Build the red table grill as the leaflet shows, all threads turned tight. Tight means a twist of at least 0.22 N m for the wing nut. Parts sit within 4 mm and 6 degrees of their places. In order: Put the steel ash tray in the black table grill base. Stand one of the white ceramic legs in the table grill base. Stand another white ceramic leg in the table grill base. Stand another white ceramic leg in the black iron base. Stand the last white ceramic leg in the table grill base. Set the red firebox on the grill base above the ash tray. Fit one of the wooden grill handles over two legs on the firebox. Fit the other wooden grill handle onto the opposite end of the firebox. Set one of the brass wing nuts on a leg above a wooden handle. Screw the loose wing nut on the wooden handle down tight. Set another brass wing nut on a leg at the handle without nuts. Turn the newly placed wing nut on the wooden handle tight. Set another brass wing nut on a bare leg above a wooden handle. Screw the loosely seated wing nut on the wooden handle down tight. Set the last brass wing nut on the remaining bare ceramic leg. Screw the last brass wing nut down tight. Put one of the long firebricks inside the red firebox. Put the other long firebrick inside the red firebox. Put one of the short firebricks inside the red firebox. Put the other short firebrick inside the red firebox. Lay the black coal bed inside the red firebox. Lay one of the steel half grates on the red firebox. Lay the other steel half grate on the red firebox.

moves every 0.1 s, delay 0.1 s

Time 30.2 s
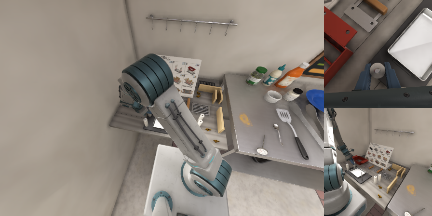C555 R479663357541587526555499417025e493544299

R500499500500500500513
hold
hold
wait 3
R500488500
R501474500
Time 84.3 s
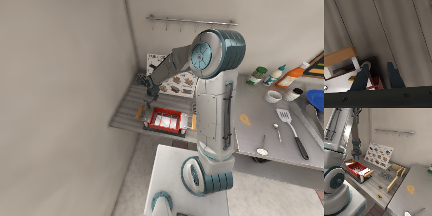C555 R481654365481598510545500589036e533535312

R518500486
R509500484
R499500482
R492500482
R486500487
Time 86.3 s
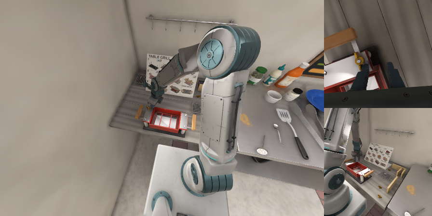C555 R485654359481598510545500589035e535532308

R487500487
R483500495
R478500504
R477500511
R481500515
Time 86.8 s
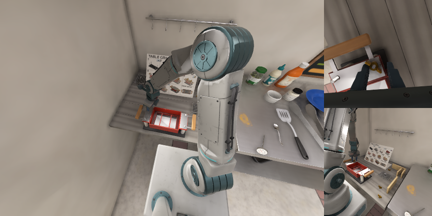C555 R477654358482598509545500589036e530533309

R491500517
R502500518
R508500518
R514500513
R519500505
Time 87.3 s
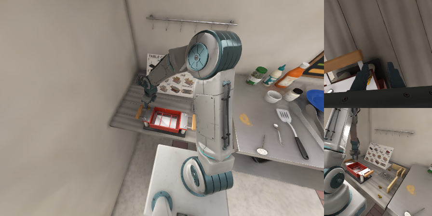C555 R477654366481598509545500589036e531536313

R522499495
R522500489
R518500485
R509500484
R499500482
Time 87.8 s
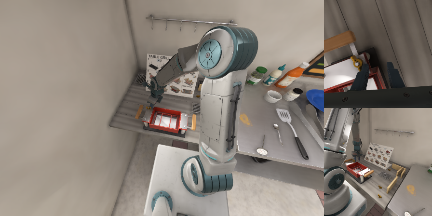C555 R486654361481598510545500589036e535532309

R491500482
R487500487
R484500494
R482500503
R484500504
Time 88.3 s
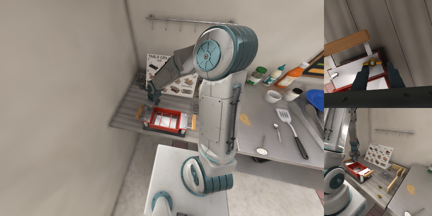C555 R480654357482598509545500589036e532532307

R489500500
R496500496
hold
hold
R500500500
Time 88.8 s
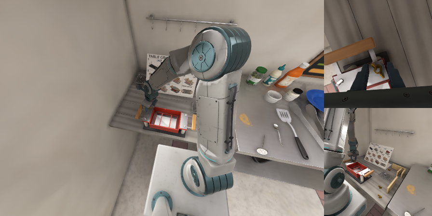C555 R477654356481598510545500589036e530532307

hold
R501500499500500500464
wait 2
R500500500
R500500500500501500500
R500500500500511500500
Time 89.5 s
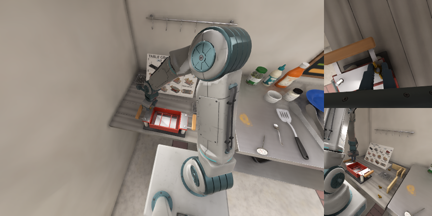C555 R477654356481598510545500589015e530532307

R500500501499524500500
R500500501499533500500
R501500500499535500500
R500500500500535500500
R500500500500536500500
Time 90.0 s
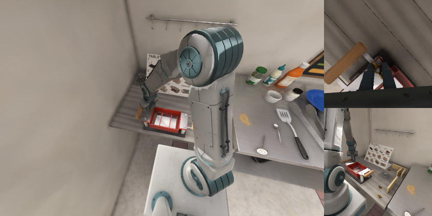C555 R478654356488598517583500556015e521531300

R500500500499536500500
R500500500499535500500
R500500500499529500500
R500500500500521500500
R500500500500494500500
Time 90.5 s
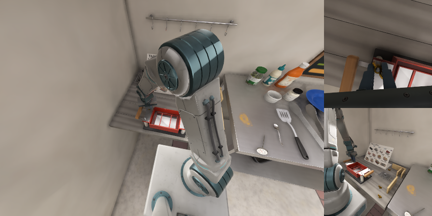C555 R478654356498598520600500509015e512531295

hold
hold
hold
hold
R500500500500499500514
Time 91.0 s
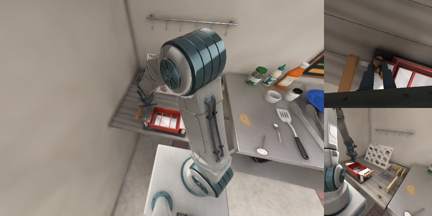C555 R478654356496598520598500519015e514531296

hold
hold
hold
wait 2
R501487499
R506475498500502500507
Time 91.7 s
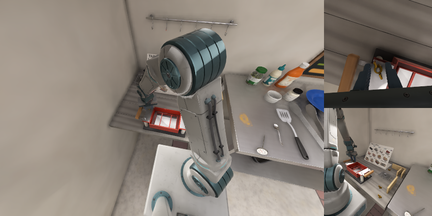C555 R478653356496598520598500520029e515530295

R523472493498509500500
R542480488496517499500
R555488485495523500500
R558493483495525500500
R559496483494526501500
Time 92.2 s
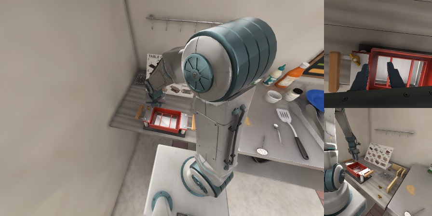C555 R498643351501599515600501491036e526524286

R559498483494527501500
R558499483494528501500
R558499482494529502500
R557499483494530503500
R557499484494530503500
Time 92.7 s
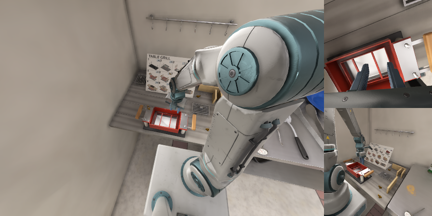C555 R527642342502600504584501445036e536520280

R557499484495530504500
R557499483495530504500
R557500483496530505500
R556503484496529505500
R555508485497529505500
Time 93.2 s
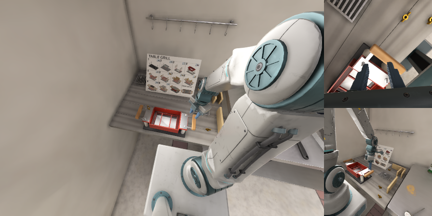C555 R555643334493600497545501411036e544520278

R554513485498528505500
R551523486499527505500
R545532488499526505500
R534543492499525504500
R524548495500523504500
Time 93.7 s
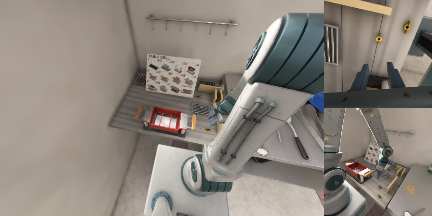C555 R578655328483599500500500400036e552525294

R513543497500518503500e524523542
R506531498500512502500e518518529
R501516500501506501500
R500506500
hold
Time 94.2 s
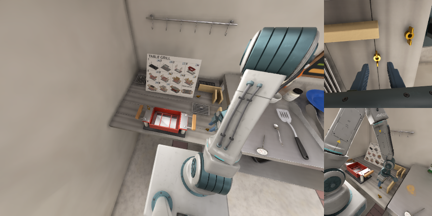C555 R581669327479598504481500402036e560532307

hold
hold
hold
R499512500
R498523501
R498528501499500500500
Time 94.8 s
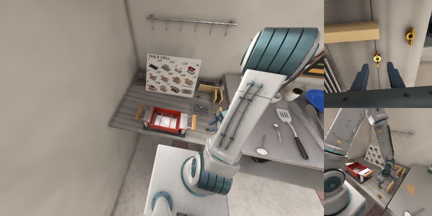C555 R581672328480598505481501402036e563535310

R499522501
R500512500
R500504500
hold
hold
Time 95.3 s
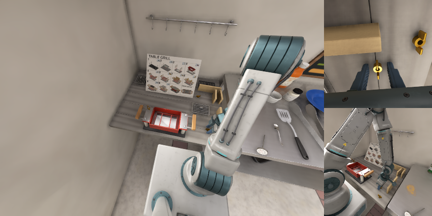C555 R581679328480598504481500402036e566539314

R500500500500500500464
hold
hold
hold
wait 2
R500488500500498500500
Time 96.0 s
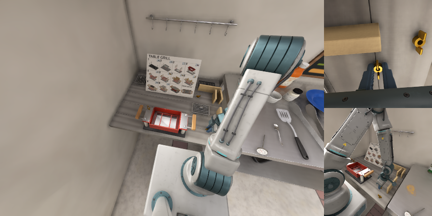C555 R581679328480598504481500402016e566539314

R499475500500494500500
R496459501500487500500
R491450502500480500500
R484447506500475500500
R476450508500473500500
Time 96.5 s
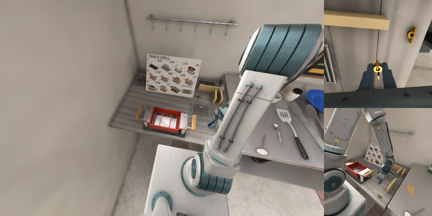C555 R578660329480598499506500400016e554527300

R466459512500471500500
R458468515500471500500
R451479518499471500500
R449487519499472501500
R448494520500473501500
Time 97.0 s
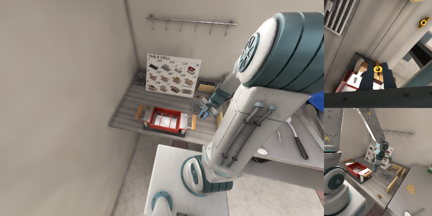C555 R557645336483598489553499415016e545522288

R451499519500476501500
R462505514500481500500
R475510509500488500500
R488508504501494501500
hold
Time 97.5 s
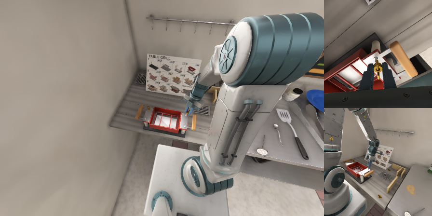C555 R540647342487598484575500434016e539524293

hold
hold
hold
R500501500
R500504500
R500506500
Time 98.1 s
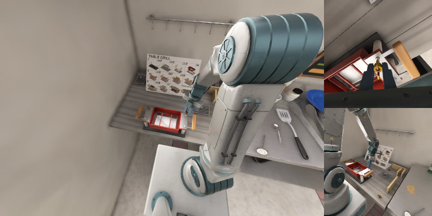C555 R540648342486598485575500434016e539524294

R500506500
R500506499500499500500
R500506499
R500506500
R500506500
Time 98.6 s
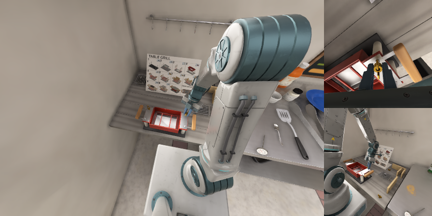C555 R540651342486598485576500435016e539525296

R500506500
R501505500
R501503500
hold
hold
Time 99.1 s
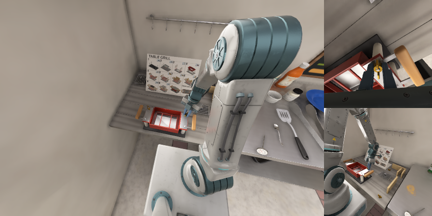C555 R540653342486598485576500435016e539526298

R500500500500500500520
hold
hold
hold
R499500499
R494502498
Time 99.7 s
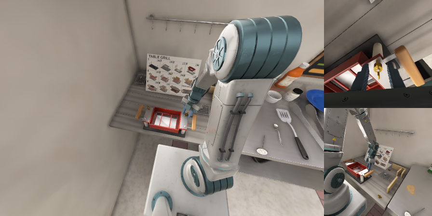C555 R540653342486598485576500435036e539526298

R488503496
R484502496
R483500498
R483499505
R485500512
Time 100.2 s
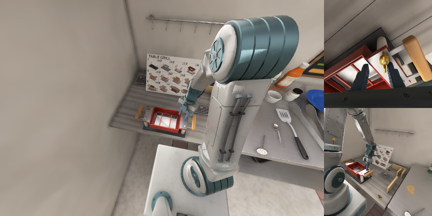C555 R533654341486598485576500435037e536526297

R491500516
R499500519
R509500520500500500500
R516500519
R519500515
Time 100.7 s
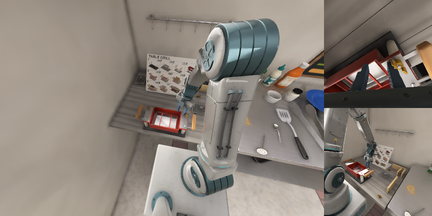C555 R534654350487598484576500434036e536529303

R518500506
R517500495
R515500488
R510500484
R502500481
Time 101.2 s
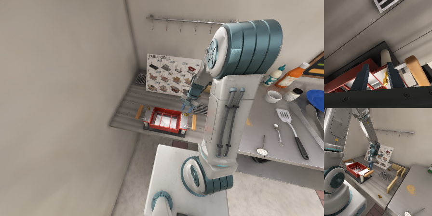C555 R541654348486598485575500434035e539528302

R491499480
R484499481
R481500485
R482500494
R483500505
